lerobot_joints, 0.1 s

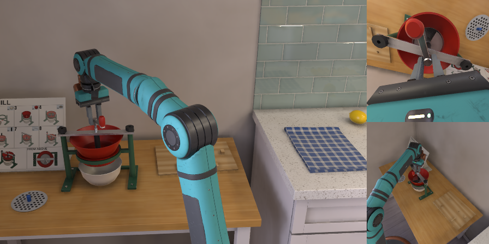R joints -26 10 79 0 91 6, 689 304 261, 0 0 -100, -35 94 0, 21. Camera -682 284 902, 88 -20 -44, -23 -97 0
{"j1.pos": -25.9, "j2.pos": 10.0, "j3.pos": 79.5, "j4.pos": -0.1, "j5.pos": 90.6, "j6.pos": 5.6, "grip.pos": 19}

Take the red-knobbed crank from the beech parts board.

{"j1.pos": -25.9, "j2.pos": 10.0, "j3.pos": 80.2, "j4.pos": -0.2, "j5.pos": 90.0, "j6.pos": 5.5, "grip.pos": 0}
